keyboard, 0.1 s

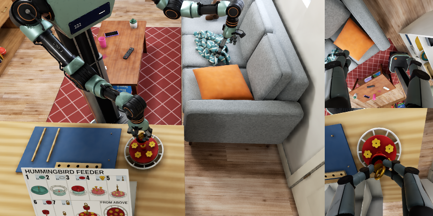R -125 940 533, 0 100 0, 99 0 -13, 17, tips 0 -18 144, 12 16 145, -12 16 145. L 328 834 1023, 0 100 0, -67 0 -74, 126, tips 0 75 145, 12 -74 147, -12 -74 147. Base. Camera 1111, -2 80 60, 100 3 0

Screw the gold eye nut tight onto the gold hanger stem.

R> w1 e7 x15
